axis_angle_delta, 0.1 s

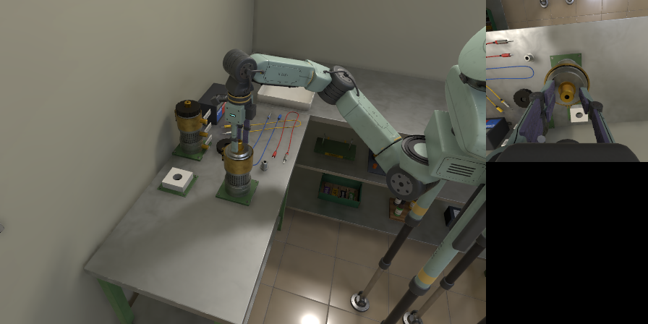R 745 71 215, 0 0 -100, 8 100 0, 43. Base. Camera 491 809 822, 23 -71 -66, -94 -33 3

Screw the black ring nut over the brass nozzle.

position: 0.0 -0.7 2.7; rotation: 0.00 0.00 -1.00 10.1; gripper: 8.3
base: 0.0 0.0 0.0
